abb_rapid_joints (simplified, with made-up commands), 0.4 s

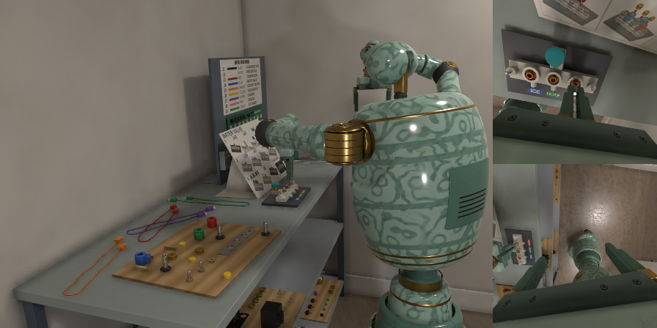R joints 140 50 -96 107 -107 134 -135, 408 -236 332, 0 0 -100, -57 -82 0, 110. L joints 100 10 -95 66 125 -103 125, 580 44 77, 1 -1 -100, 60 -80 1, 7. Torso joints 285. Base. Camera -752 1056 537, 83 -51 -23, -53 -85 -6
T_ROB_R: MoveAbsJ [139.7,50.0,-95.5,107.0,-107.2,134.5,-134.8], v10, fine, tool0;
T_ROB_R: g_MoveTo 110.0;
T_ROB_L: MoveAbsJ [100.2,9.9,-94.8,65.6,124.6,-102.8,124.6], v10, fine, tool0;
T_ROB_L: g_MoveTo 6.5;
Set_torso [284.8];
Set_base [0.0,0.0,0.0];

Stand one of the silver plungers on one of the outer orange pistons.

T_ROB_L: MoveAbsJ [99.4,9.6,-94.8,64.4,123.9,-102.3,123.5], v20, fine, tool0;
T_ROB_L: g_MoveTo 0.0;
Set_base [0.0,0.1,0.0];
